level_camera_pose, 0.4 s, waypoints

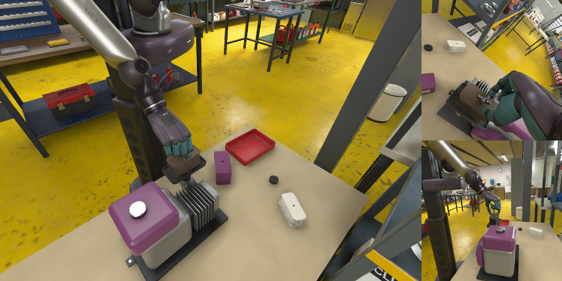R -81 414 411, 0 100 0, 74 0 -68, 16, tips 15 25 124, 15 69 126, 7 44 74, -10 40 66, -21 39 59. Base. Camera 674, 1 67 75, 100 -1 0
R480604353500600500574500432016t500500500i500500500m500500500r500500500l500500500 B500500500

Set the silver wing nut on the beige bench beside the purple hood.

R480604353500600500574500432013t500505500i500495500
